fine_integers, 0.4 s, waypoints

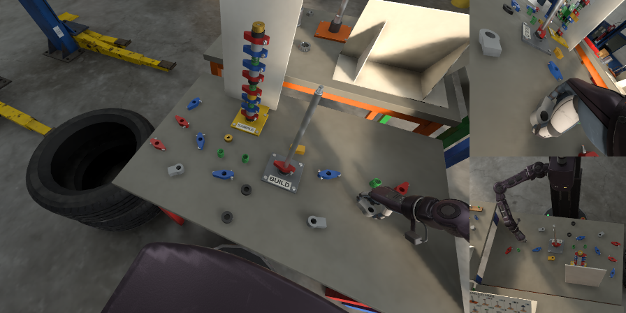R 448 -266 736, 0 0 -100, 58 81 0, 32, tips 13 8 105, 12 69 106, 5 36 61, -8 33 55, -18 33 49. Base. Head 24 59. Camera 113 25 1335, 47 22 -85, 41 -91 0
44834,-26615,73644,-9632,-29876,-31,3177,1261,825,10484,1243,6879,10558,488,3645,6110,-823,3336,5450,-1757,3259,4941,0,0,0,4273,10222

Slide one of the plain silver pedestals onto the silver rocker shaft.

44850,-26629,74179,-9516,-29964,57,1513,1383,3155,10077,1468,4500,10048,506,3656,5710,-822,3366,5175,-1676,3268,4662,2,-2,0,4273,10222
